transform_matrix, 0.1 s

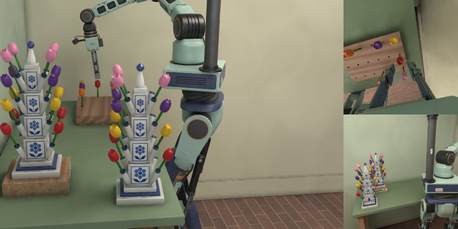R 516 -238 168, -13 -5 -99, 36 -93 0, 42. Base. Camera -264 1878 643, 18 -94 -29, -98 -19 3
matrix: 0.923 0.364 -0.128 0.516 0.361 -0.931 -0.049 -0.238 -0.137 -0.001 -0.991 0.168; gripper: 0.042
base: 0.000 0.000 0.000

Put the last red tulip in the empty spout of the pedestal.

matrix: 0.923 0.364 -0.127 0.516 0.360 -0.932 -0.049 -0.238 -0.136 0.000 -0.991 0.142
